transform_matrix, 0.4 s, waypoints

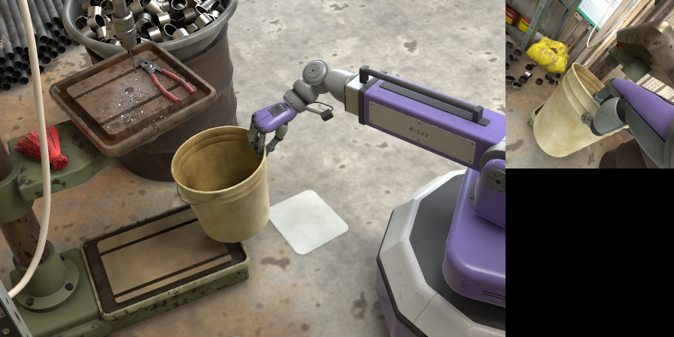R 625 -28 329, 22 26 -94, 61 72 34, 0, tips 17 42 121, 23 58 122, 1 53 122, -12 54 118, -27 63 108. Camera 122 1078 1479, 31 -64 -70, -93 -37 -7
matrix: -0.765 0.605 0.220 0.625 0.644 0.718 0.264 -0.028 0.002 0.344 -0.939 0.329; gripper: 0.000; thumb: 0.017 0.042 0.121; index: 0.023 0.058 0.122; middle: 0.001 0.053 0.122; ring: -0.012 0.054 0.118; little: -0.027 0.063 0.108

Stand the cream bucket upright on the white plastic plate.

matrix: -0.748 0.625 0.223 0.572 0.663 0.703 0.256 -0.121 0.004 0.340 -0.941 0.316; thumb: 0.019 0.079 0.097; index: 0.020 0.041 0.115; middle: 0.005 0.042 0.116; ring: -0.012 0.052 0.117; little: -0.026 0.059 0.107
